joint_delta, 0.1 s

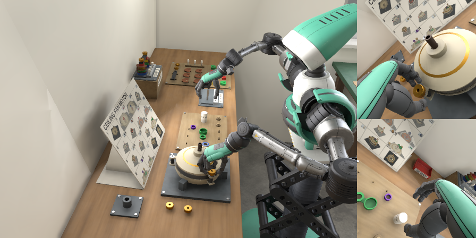R joints 107 76 -94 135 63 -73 62, 447 -215 151, 0 1 -100, 100 1 0, 56, tips 15 11 124, 24 82 125, 7 82 126, -10 40 66, -21 39 60. L joints 127 94 -122 140 58 -64 50, 410 275 104, 0 1 -100, -100 7 0, 34, tips 15 -22 124, 24 -72 126, 6 -72 126, -10 -40 64, -21 -39 57. Torso joints 232. Base. Camera 455 1283 926, 7 -85 -52, -99 -10 3

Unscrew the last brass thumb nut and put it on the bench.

R500499500500500500500501t500500500i500500500r500500499l500500500 L483528526437691595140499t500500500i500500499m500500500r500500501l500500502 B500500500
